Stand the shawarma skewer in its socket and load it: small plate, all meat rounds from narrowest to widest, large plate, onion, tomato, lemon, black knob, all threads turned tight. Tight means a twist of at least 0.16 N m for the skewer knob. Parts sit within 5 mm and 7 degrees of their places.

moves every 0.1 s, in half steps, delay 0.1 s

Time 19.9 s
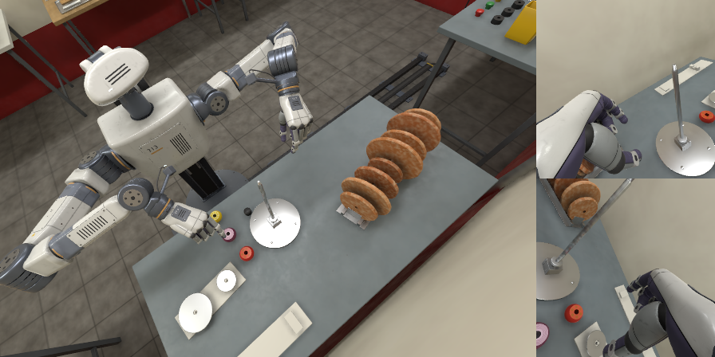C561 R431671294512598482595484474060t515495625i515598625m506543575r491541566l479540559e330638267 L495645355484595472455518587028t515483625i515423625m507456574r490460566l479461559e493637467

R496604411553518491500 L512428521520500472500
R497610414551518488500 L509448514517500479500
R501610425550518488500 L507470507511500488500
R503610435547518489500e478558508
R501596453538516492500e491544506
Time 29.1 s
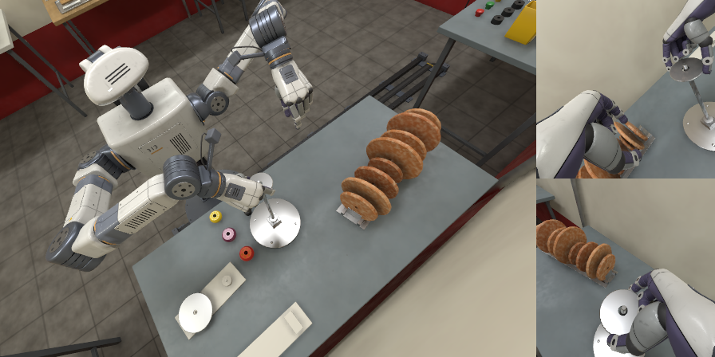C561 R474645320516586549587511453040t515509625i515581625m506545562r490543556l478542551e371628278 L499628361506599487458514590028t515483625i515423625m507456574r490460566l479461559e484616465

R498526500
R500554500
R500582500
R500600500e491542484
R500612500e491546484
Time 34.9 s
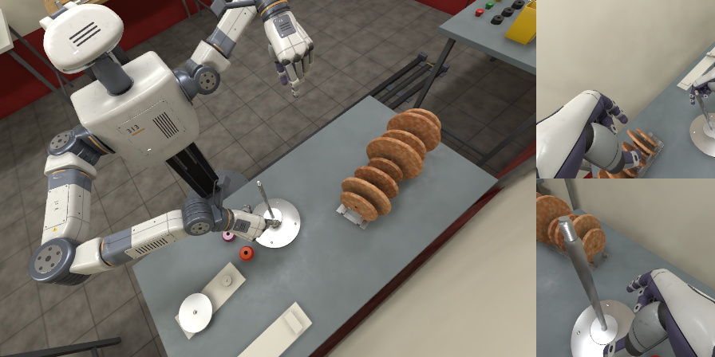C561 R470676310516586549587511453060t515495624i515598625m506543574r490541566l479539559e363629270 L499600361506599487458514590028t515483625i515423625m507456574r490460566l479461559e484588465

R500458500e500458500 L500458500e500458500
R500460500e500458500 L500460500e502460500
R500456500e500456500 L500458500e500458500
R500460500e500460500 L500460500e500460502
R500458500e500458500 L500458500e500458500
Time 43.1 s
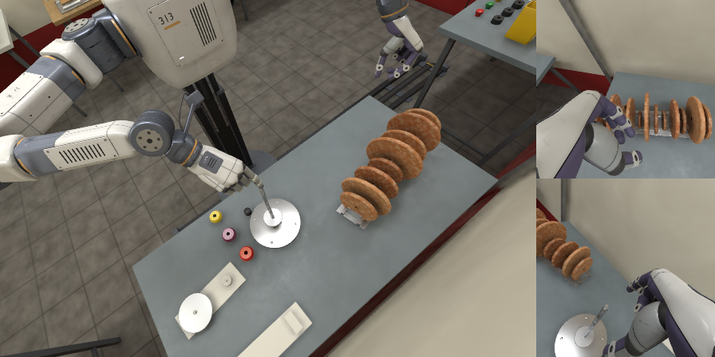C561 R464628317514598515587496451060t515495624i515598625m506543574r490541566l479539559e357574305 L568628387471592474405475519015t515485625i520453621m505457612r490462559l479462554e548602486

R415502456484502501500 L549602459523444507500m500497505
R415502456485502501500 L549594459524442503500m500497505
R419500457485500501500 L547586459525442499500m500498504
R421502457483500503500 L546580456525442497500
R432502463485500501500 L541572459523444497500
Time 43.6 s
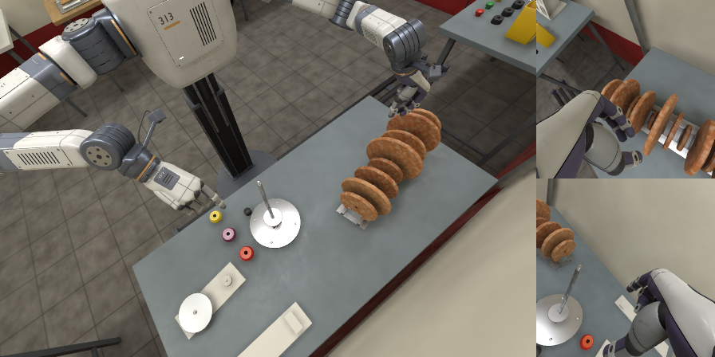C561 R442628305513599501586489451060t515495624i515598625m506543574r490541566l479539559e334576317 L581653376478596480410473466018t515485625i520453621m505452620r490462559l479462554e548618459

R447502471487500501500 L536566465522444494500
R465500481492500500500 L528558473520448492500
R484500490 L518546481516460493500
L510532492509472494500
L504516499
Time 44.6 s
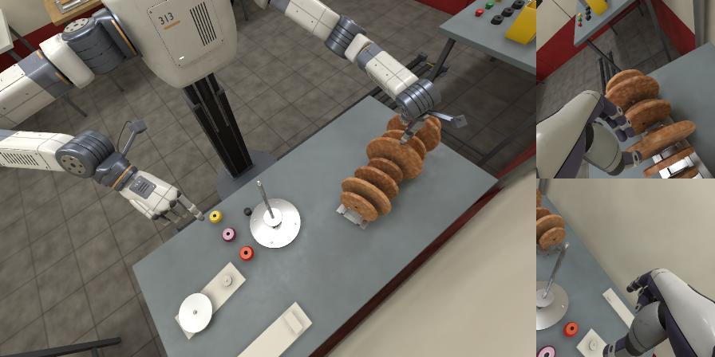C561 R432628299512599493586486452060t515495624i515598625m506543574r490541566l479539559e323577326 L589669369491599490434487426018t515485625i520453621m505452620r490462559l479462554e542622430

L493532505500498500500
L493540505
L498540502
L500540500
L500538500
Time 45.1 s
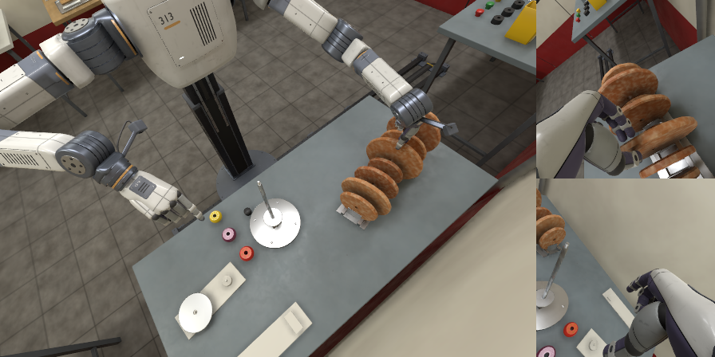C561 R432628299512599493586486452060t515495624i515598625m506543574r490541566l479539559e323577326 L588677369491599490435487425018t515485625i520453621m505452620r490462559l479462554e540625431

L500524500e498500498
L500510500
hold
hold
hold
Lt500482500i500506496m500510491
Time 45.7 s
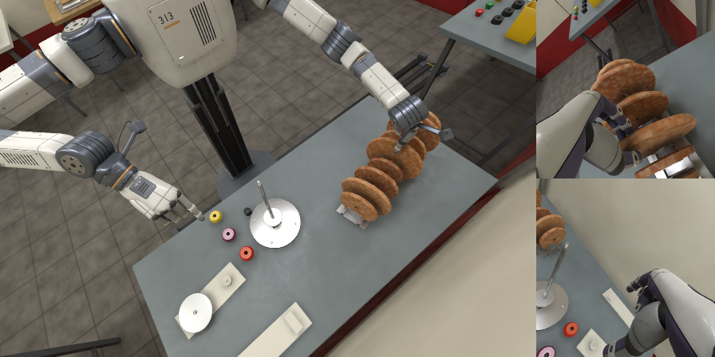C561 R432628299512599493586486452060t515495624i515598625m506543574r490541566l479539559e323577326 L588682369491599490435487425018t515485625i520453621m505452620r490462559l479462554e539625430

Lt500478500i500508495
Lt500478500i500507495m500508492
Lt498476497i498509493m501512489
Lt498469494i497510493m501513488
Lt498462490
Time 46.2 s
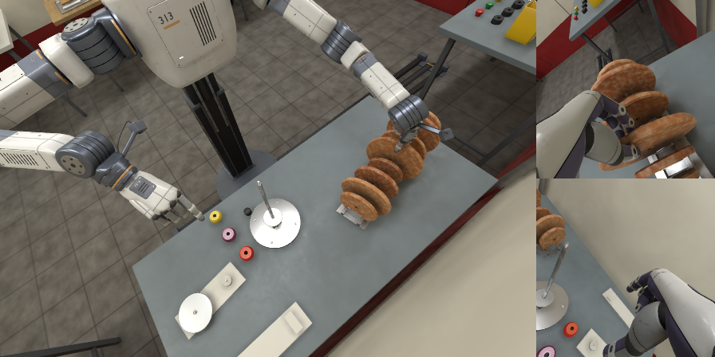C561 R432628299513599493586486452060t515495624i515598625m506543574r490541566l479539559e323577326 L588682369492599490435487425009t514479627i523455619m505455617r490462559l479462554e539625430

Lt499458487
Lt498458486i499511493
Lt498457485
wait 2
L500484500
L500464500
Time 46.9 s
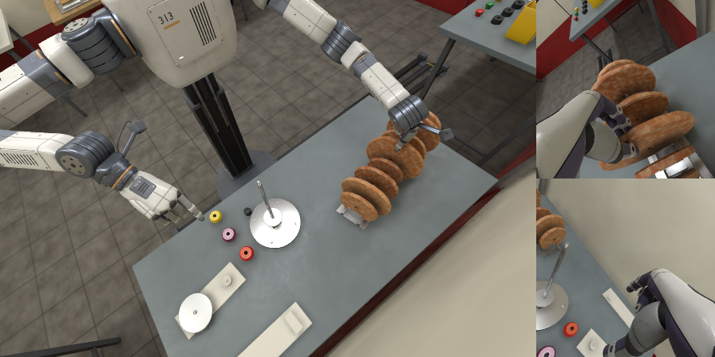C561 R432628299513599493586486452060t515495624i515598625m506543574r490541566l479539559e323577326 L588681369492599490435487425008t513475627i521452620m504452617r490462559l479462554e539625430

L500438500
L500416500
L498394500
L498380498e534446505
L500374498e554404513
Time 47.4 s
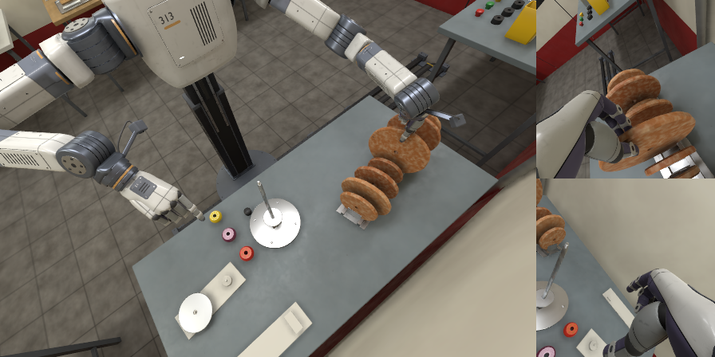C561 R432628299512599493586486452060t515495624i515598625m506543574r490541566l479539559e323577326 L587666369492599490435487425008t513474627i521452620m504452618r490462559l479462554e543621431

L502380500e559376518
L494382499e550366514
L481386492e535370501
L454410468e516388481
L424442441e500412453
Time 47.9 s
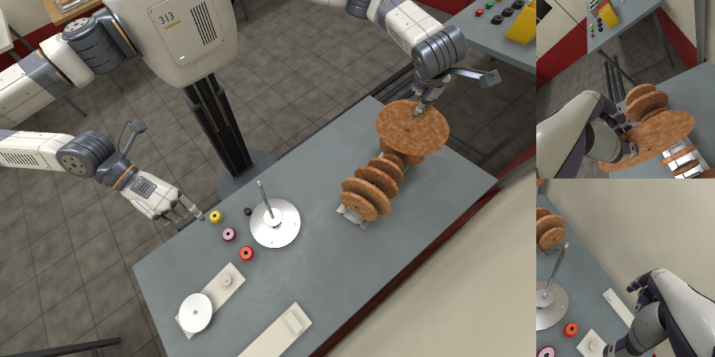C561 R433628299512599493586486452060t515495624i515598625m506543574r490541566l479539559e323577326 L586636368492599490435487425008t513474627i521452620m504452618r490462559l479462554e555593434

L413472417e484434429
Re500500500 L420486404e470440410
L447504420e468454418
Re500494498 L475522444e471476443
L495524474e486494470
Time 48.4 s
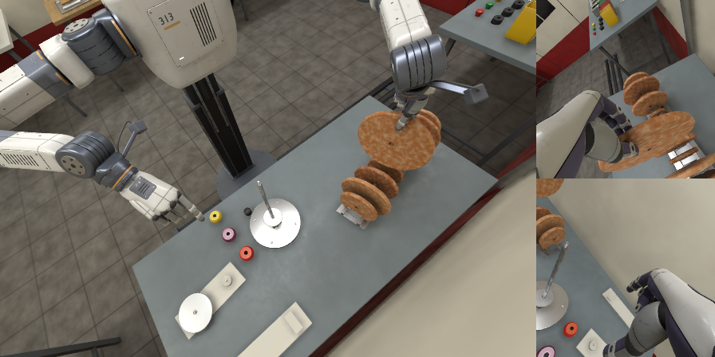C561 R432628299512599493586486452060t515495624i515598625m506543574r490541566l479539559e323577326 L567629349492599491435488425008t512474627i521452620m504452618r490462559l479462554e550575417

L502510492e495498487
L502502502e500502498
hold
hold
hold
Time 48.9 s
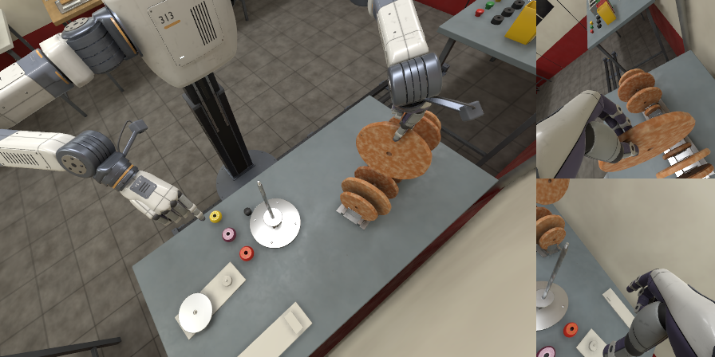C561 R433628299512599493587486452060t515495624i515598625m506543574r490541566l479539559e323576326 L567632346492599490435487425008t512474627i521452620m504451618r490462559l479462554e548575413

L497518493505504495500
L498540491510506492500
L498564491509506494500
L499576496e491534486
L498582500e492538488
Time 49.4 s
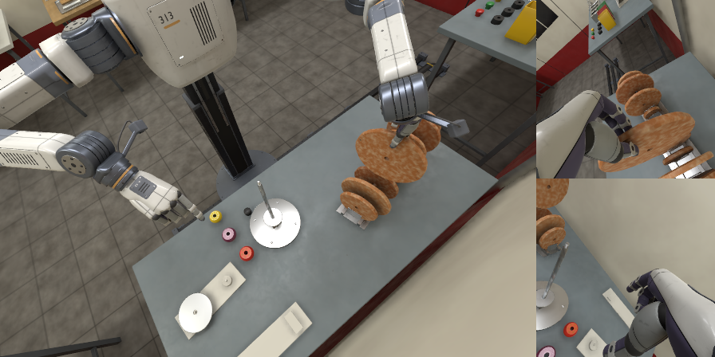C561 R432628299512599493586486452060t515495624i515598625m506543574r490541566l479539559e323576326 L567640344495600495432493427008t512474627i521452620m504451618r490462559l479462554e546579409

R500498502 L500584502e491540492
L500582502e489542492
L498580502e488542491
L498570500e486538487
L500554500e489530494
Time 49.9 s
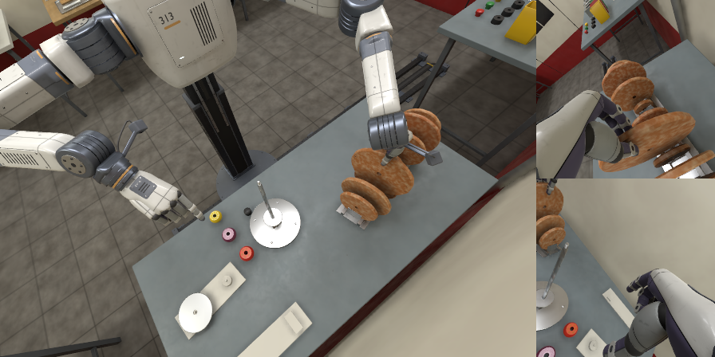C561 R433628299512599493586486452060t515495624i515598625m506543574r490541566l479539559e323577326 L567663344495600496432494427008t512474627i521452620m504451618r490462559l479462554e543589406

L498530500e493516494
hold
hold
hold
hold
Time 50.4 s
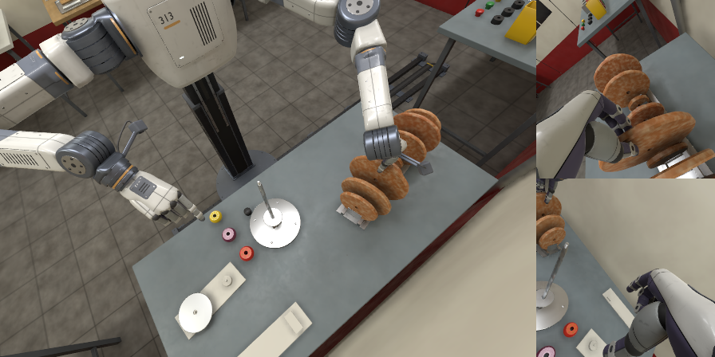C561 R432628299512599493586486452060t515495624i515598625m506543574r490541566l479539559e323576326 L567671344495600496432494427008t512474627i521452620m504451618r490462559l479462554e541594405

hold
hold
L500500502
L500506502
L500510502
L500510500
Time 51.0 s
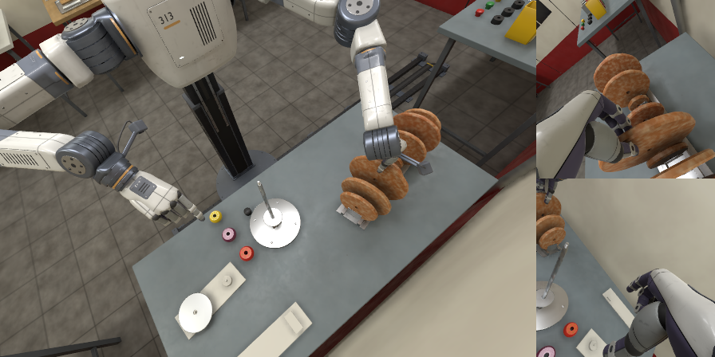C561 R432628299512599493586486452060t515495624i515598625m506543574r490541566l479539559e323577326 L567671344495600496432494427008t512474627i521452620m504451618r490462559l479462554e541594405

L500508500
L500508500
L498508500
L498508500
L498508500
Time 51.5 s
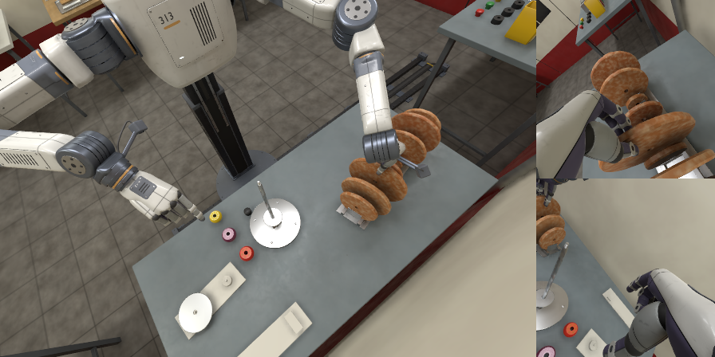C561 R432628299512599493586486452060t515495624i515598625m506543574r490541566l479539559e323577326 L567675344495600496432494427008t512474627i521452620m504451618r490462559l479462554e540596404

L500508500
L500508500
L500508502
L500508502
L500510502
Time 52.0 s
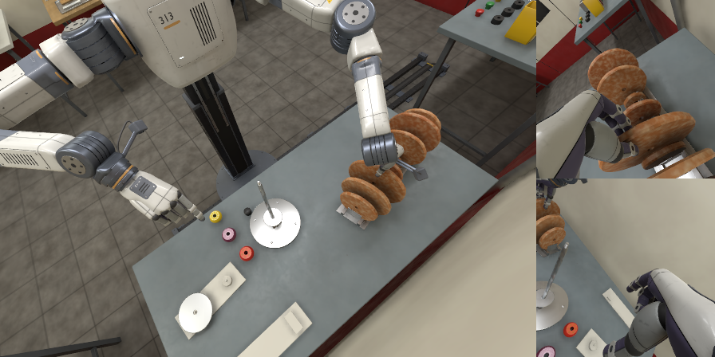C561 R432628299512599493586486452060t515495624i515598625m506543574r490541566l479539559e323576326 L567678344495600496432494427008t512474627i521452620m504451618r490462559l479462554e539598404

L500510500
L498508500
L498506500
L498506500
hold
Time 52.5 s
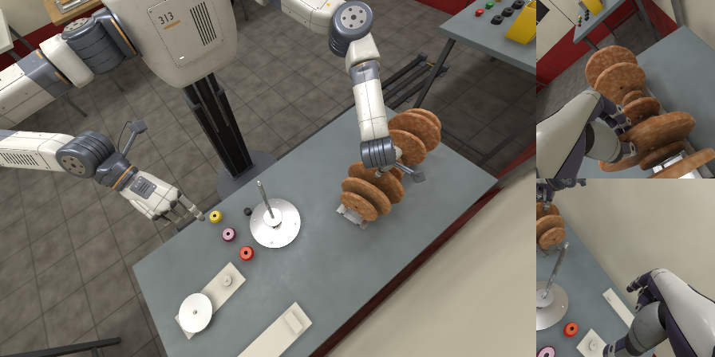C561 R432628299512599493586486452060t515495624i515598625m506543574r490541566l479539559e323576326 L567681344495600496432494427008t512474627i521452620m504451618r490462559l479462554e538600403

L500496502
L500496500
hold
hold
hold
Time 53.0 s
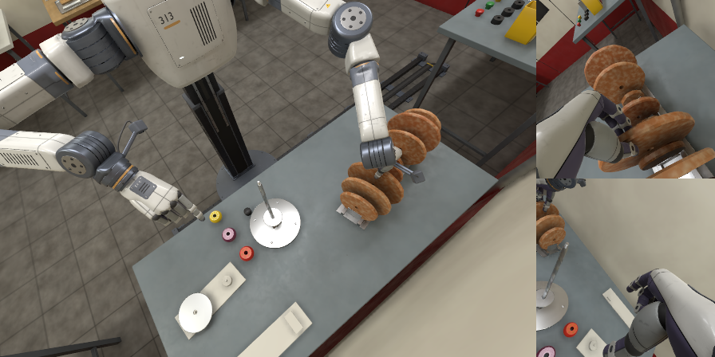C561 R433628299512599493586486452060t515495624i515598625m506543574r490541566l479539559e323577326 L567681344495600496432494427008t512474627i521452620m504452618r490462559l479462554e538600403

hold
Lt501499499i500503500m500505499
Lt502521498i500504500m500502503
Lt506523498i499507499m501504502
Lt508521497i499506499m501501503
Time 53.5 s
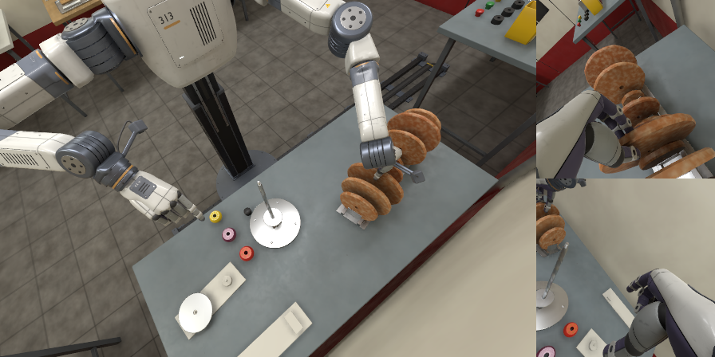C561 R432628299512599493586486452060t515495624i515598625m506543574r490541566l479539559e323576326 L567681344495600496432494427016t514485626i521454621m504454619r490462559l479462554e538600403

L500504500t502509498i500500501m500499501
Lt496503499i500496501m500498500
Lt494499500m500498499
Lt496498500i500497500
Lt499498500
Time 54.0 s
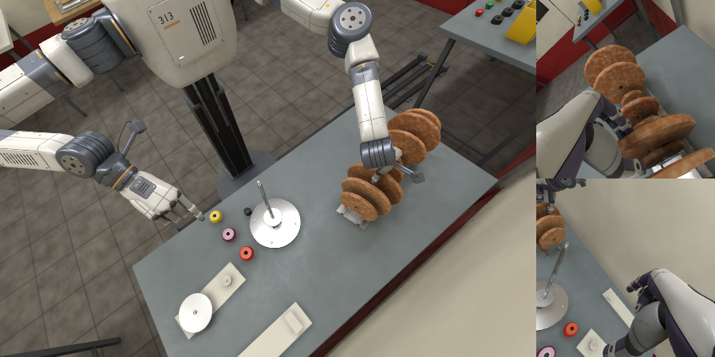C561 R432628299512599493586486452060t515495624i515598625m506543574r490541566l479539559e323576326 L567681344495600496432494427030t514498624i520453621m505453620r490462559l479462554e538600403

hold
hold
L500484500
L500466500
L500456500
L500456502
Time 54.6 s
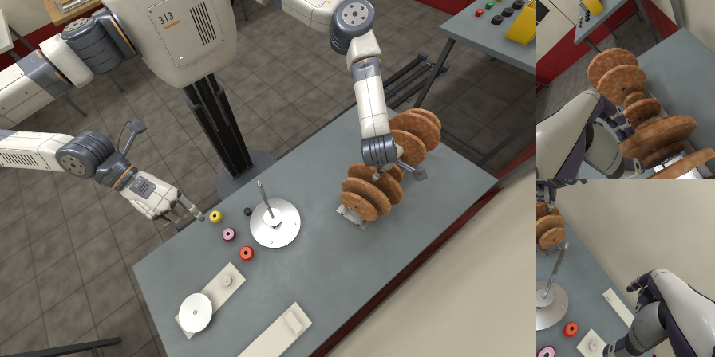C561 R432628299512599493586486452060t515495624i515598625m506543574r490541566l479539559e323576326 L567677344495600496432494427029t514497624i520452621m505452620r490462559l479462554e539598404

L502456500499508506500
L506454499500520512500t500496500
L516466499498536520500t501492500
L523480499495546525500t501491500
L529492500491554525500t501493500e527484538
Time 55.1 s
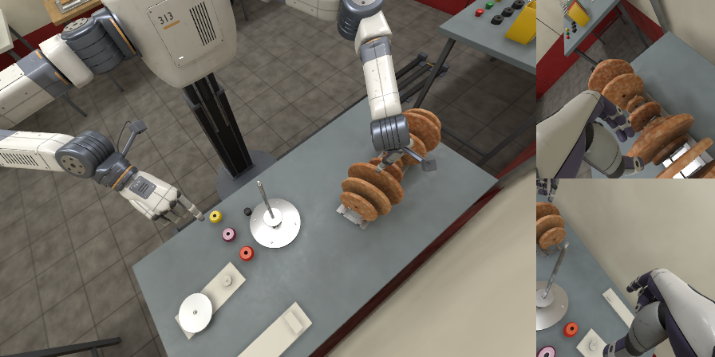C561 R432628299513599493586486452060t515495624i515598625m506543574r490541566l479539559e323577326 L568666344485599496421486440024t514492624i520452621m505452620r490462559l479462554e544592409

L531496500489556524500
L532498503485556521500t500498500
L532500505482556517500
L531504508479558514500t500499500
L529506510480558510500
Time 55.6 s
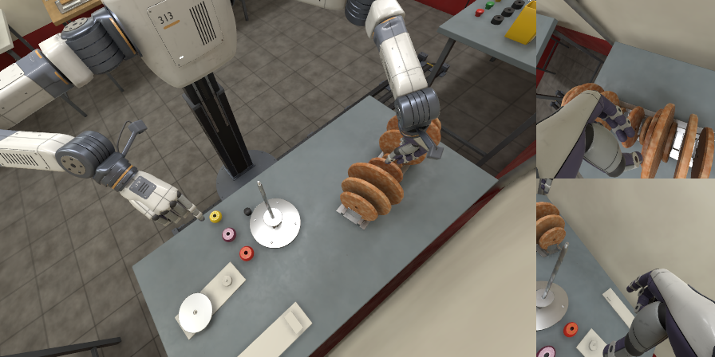C561 R432628299513599493586486452060t515495624i515598625m506543574r490541566l479539559e323576326 L575666344465594498407465488019t515486624i520452621m505452620r490462559l479462554e550590420

L526508514476556507500
L524508513473556503500e516508561
L521512519472556498500e515508564
L518512520470554496500
L513514525471554492500
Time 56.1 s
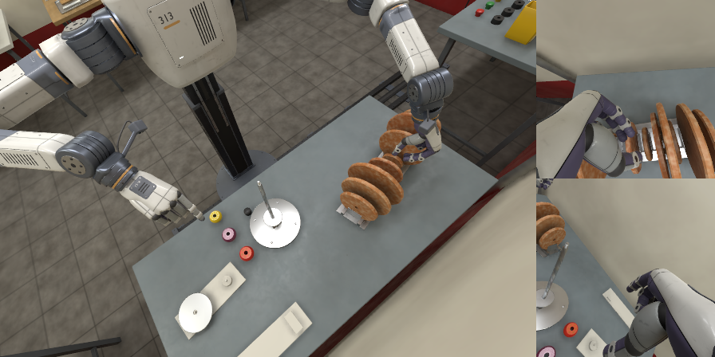C561 R432628299513599493586486452060t515495624i515598625m506543574r490541566l479539559e323577326 L581668348460592497416465542018t515486624i520452621m505452620r490462559l479462554e555592435

L510512529470552488500
L506514530471552482500
L503516533472550478500
L499518536475550474500
L496518538475548472500
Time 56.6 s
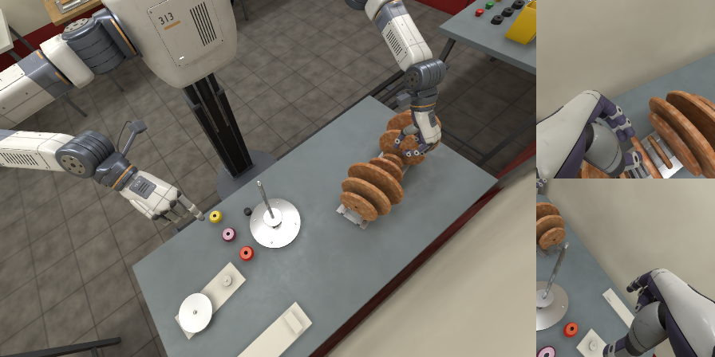C561 R432628299513599493586486452060t515495624i515598625m506543574r490541566l479539559e323577326 L584672355471595490442491581018t515486624i520452621m505452620r490462559l479462554e556598452

L492518537478550469500
L488520540481548465500
L484520540483548462500
L481520541486546460500
L479520543490546457500
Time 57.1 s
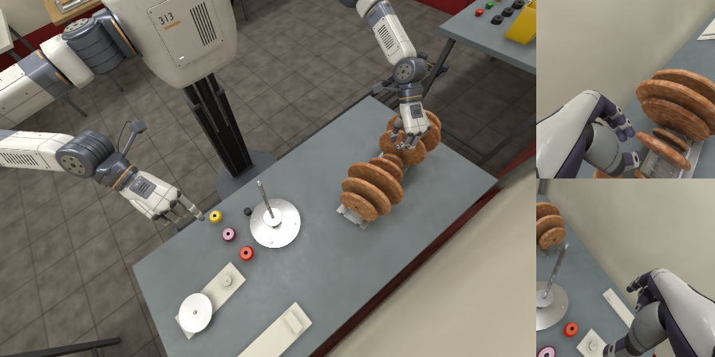C561 R432628299513599493586486452060t515495624i515598625m506543574r490541566l479539559e323577326 L582676365494598480483518597018t515486624i520452621m505452620r490462559l479462554e553603466

L477522542495544456500
L475522542499544455500
L475524540501542453500e491496535
L474524537505542454500
L474524536510540453500
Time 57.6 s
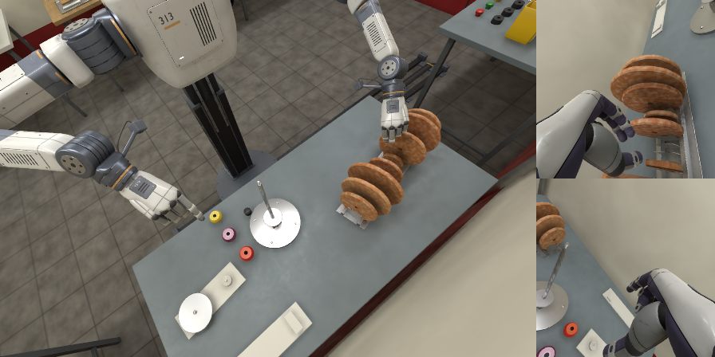C561 R432628299513599493586486452060t515495624i515598625m506543574r490541566l479539559e323577326 L577682376524594474528519594018t515486624i520452621m505452620r490462559l479462554e550605478

L475526532512538453500
L478526528513534456500
L486526520513528466500
L494524509511518476500
L498516502507510487500
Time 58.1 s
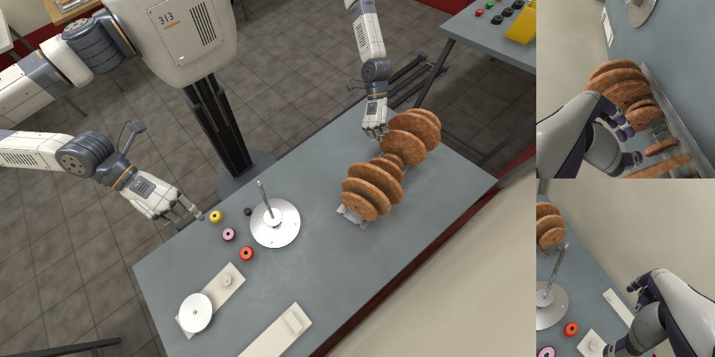C561 R432628299513599493586486452060t515495624i515598625m506543574r490541566l479539559e323577326 L573688382549583472558493581018t515486624i520452621m505452620r490462559l479462554e549603482

L500506500
hold
hold
hold
L509516494
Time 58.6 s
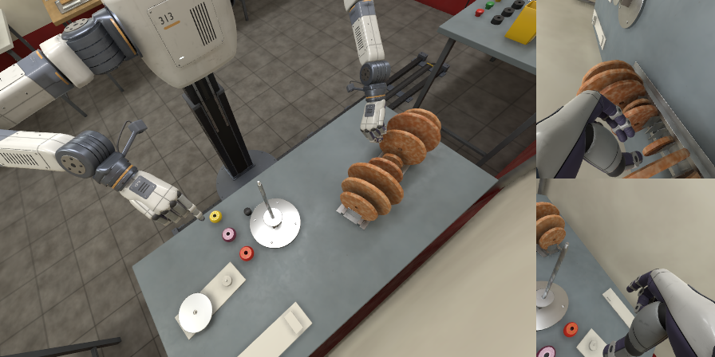C561 R432628299512599493586486452060t515495624i515598625m506543574r490541566l479539559e323577326 L573689383551581472560490580018t515486624i520452621m505452620r490462559l479462554e549603481

L521534486
L529552477
L534560472
L534564472
L532556474
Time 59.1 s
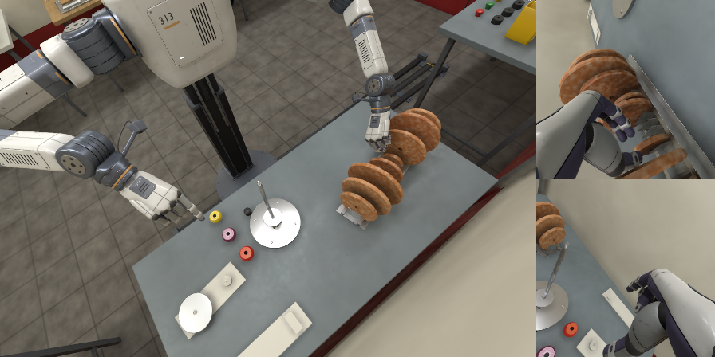C561 R432628299512599493586486452060t515495624i515598625m506543574r490541566l479539559e323577326 L579700378551582472560490580018t515486624i520452621m505452620r490462559l479462554e548612474

L524546481
L517534485
L515530489
L515526489
L510518492
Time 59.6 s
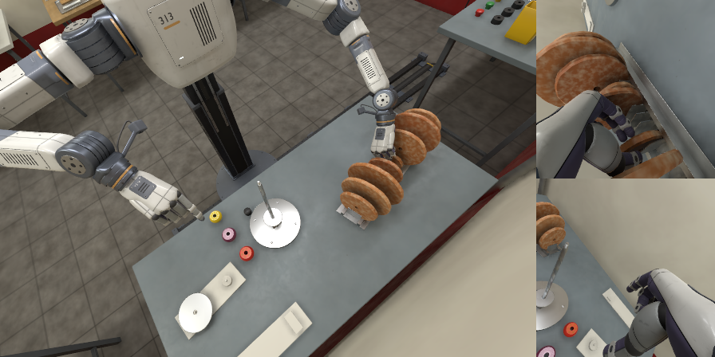C561 R432628299512599493586486452060t515495624i515598625m506543574r490541566l479539559e323577326 L585711373551582472560490580018t515486624i520452621m505452620r490462559l479462554e544623465

Lt500501500
Lt499503501
Lt500501501
hold
Lt500494500i500505496m500505494
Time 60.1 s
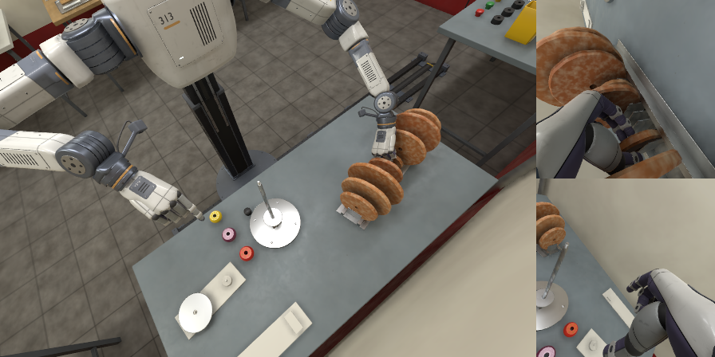C561 R432628299512599493586486452060t515495624i515598625m506543574r490541566l479539559e323577326 L586712372551581472559490580020t515487625i520452621m505452620r490462559l479462554e543626462

Lt500493499i500507495m500510491
Lt500479499i500508494m500509491
Lt499478500i499508494m500508491
Lt495482500i498510492m501509490
Lt495478498i498511491
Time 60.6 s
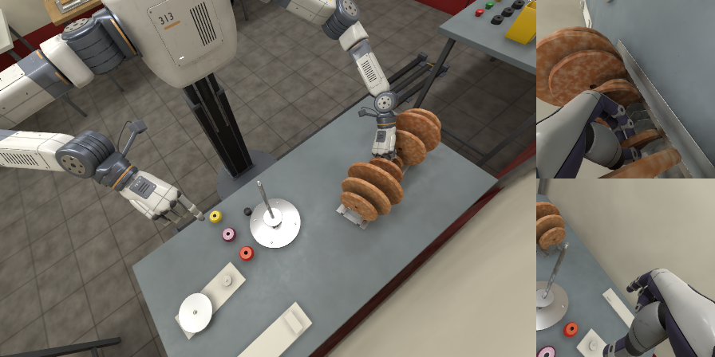C561 R432628299512599493586486452060t515495624i515598625m506543574r490541566l479539559e323577326 L586712372551581472560490580009t514481627i521457617m505457614r490462559l479462554e543626462

Lt496468494i498511491
Lt498460490
Lt499459489m501511490
hold
hold
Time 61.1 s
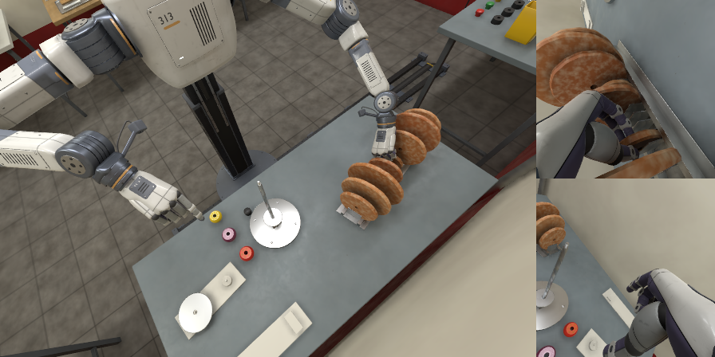C561 R432628299513599493586486452060t515495624i515598625m506543574r490541566l479539559e323577326 L586712372551581472560490580008t511479627i521456617m505455614r490462559l479462554e543626462

L495484505e512476513
L487464512
L479446520
L472444527
L470440528
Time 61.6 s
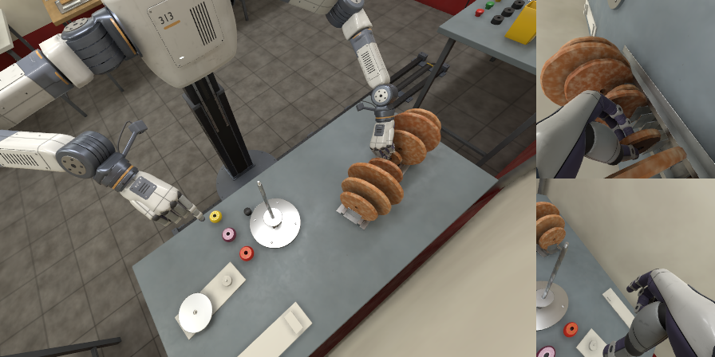C561 R432628299512599493586486452060t515495624i515598625m506543574r490541566l479539559e323576326 L582705375551581472560490580008t511478627i521456617m505454614r490462559l479462554e546619468

L470438528
L468434524
L471424523
L478400516
L485378511
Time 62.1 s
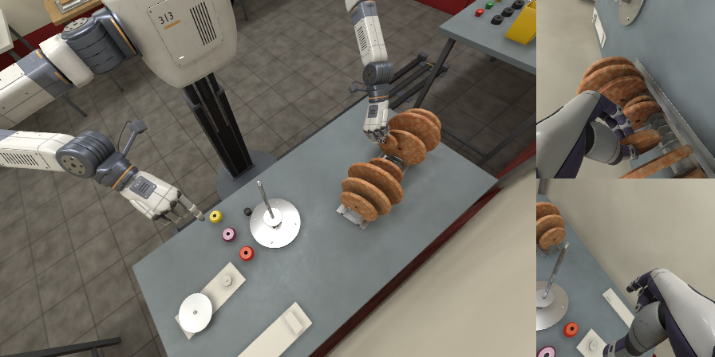C561 R432628299512599493586486452060t515495624i515598625m506543574r490541566l479539559e323576326 L575687382551581472560489580008t510478627i521456617m505454614r490462559l479462554e550603480

L493364505
L494366501500502498500
L480392488498516481500
L461424473493530464500
L437458460493540454500
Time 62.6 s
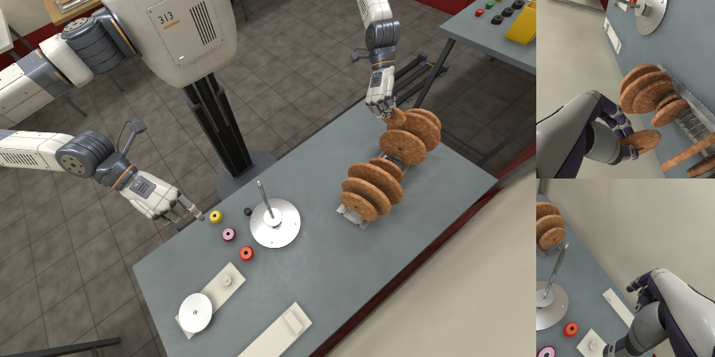C561 R432628299513599493586486452060t515495624i515598625m506543574r490541566l479539559e323576326 L571656381556576468564485575008t510478627i521456617m505454614r490462559l479462554e549589490

L424476454494542452500
L412488449491542453500
L407492448491542453500e508528469
L401494447492542451500
L401490447492542451500
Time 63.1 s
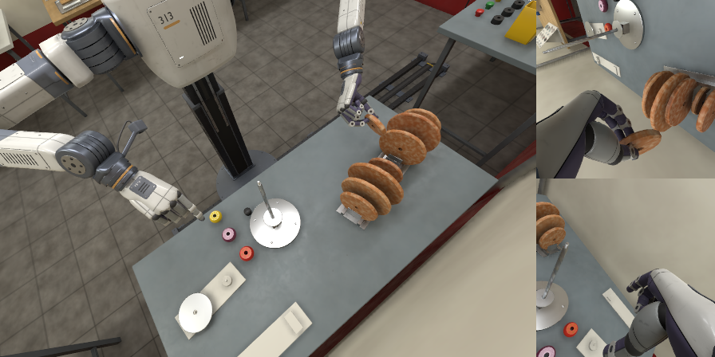C561 R432628299512599493586486452060t515495624i515598625m506543574r490541566l479539559e323576326 L550649368565546440576459551008t510478627i521456617m505454615r490462559l479462554e550593486

L400492449492542451500
L398492450492542451500
L398492452494540452500
L400488453494540452500
L400486453492542451500
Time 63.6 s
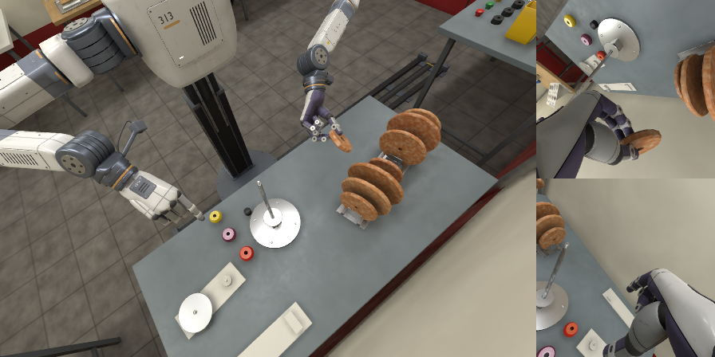C561 R432628299512599493586486452060t515495624i515598625m506543574r490541566l479539559e323576326 L523646355551515415566430528008t510478627i521456617m505454615r490462559l479462554e551606473

L400486453492542451500
L400486451494542452500
L404484451493542454500
L404484450493542454500
L411486449493542454500
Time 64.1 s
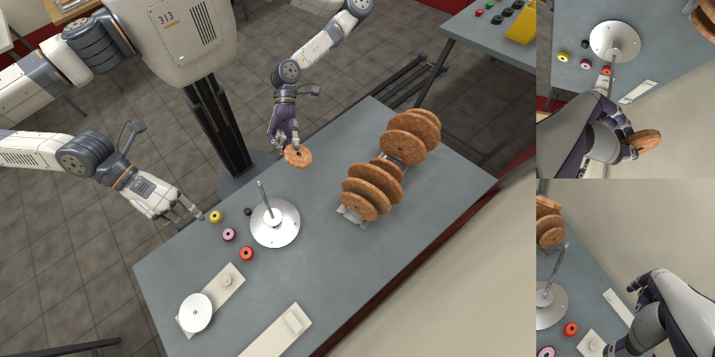C561 R432628299512599493586486452060t515495624i515598625m506543574r490541566l479539559e323576326 L496641342517493402538409514008t510478627i521456617m505454615r490462559l479462554e549615453

L418492444493542454500
L432498443493538456500
L452504447495530464500
L470508457497522475500
L489508475499512487500
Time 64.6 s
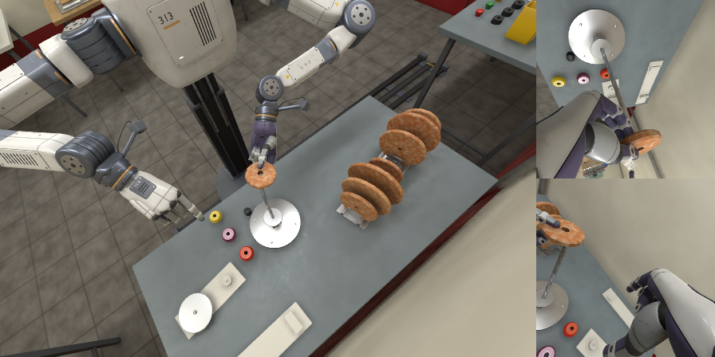C561 R432628299512599493586486452060t515495624i515598625m506543574r490541566l479539559e323576326 L477640328481487403506401512008t510478627i521456617m505454615r490462559l479462554e547613430

hold
hold
hold
hold
L500500500502500498500
